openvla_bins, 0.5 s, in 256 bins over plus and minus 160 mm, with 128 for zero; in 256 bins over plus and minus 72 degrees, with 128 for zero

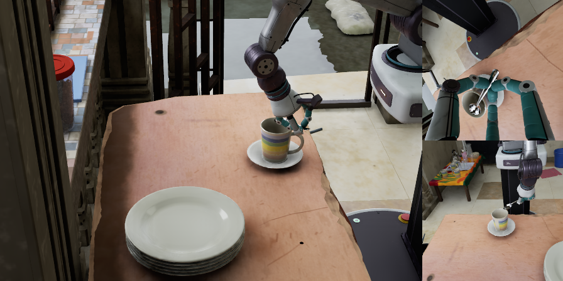R 218 -26 1711, 46 67 58, -76 64 -14, 4, tips 0 -13 111, 4 3 110, -6 4 109. Camera 1056, 0 -84 -54

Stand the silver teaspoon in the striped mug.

128 87 149 91 113 80 0 128 128 128 128 128 128 128 128 128
